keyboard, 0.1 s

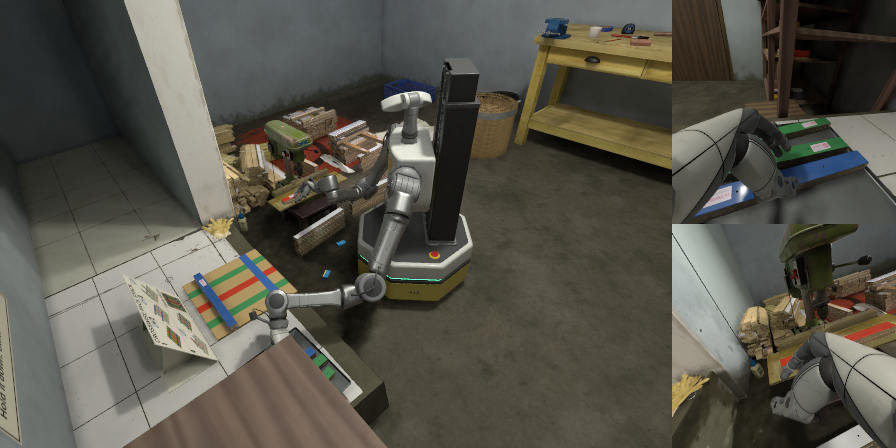R -264 1046 1591, -75 64 -18, -21 3 98, 16, tips 15 28 134, 17 73 135, 6 47 81, -11 43 72. L -268 1081 625, -44 79 -43, -69 1 72, 39, tips 14 -23 134, 25 -78 136, 7 -78 135, -10 -43 72. Base. Camera 1159, -3 61 79, 100 5 0

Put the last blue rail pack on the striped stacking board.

R> x1 L> d1 f1
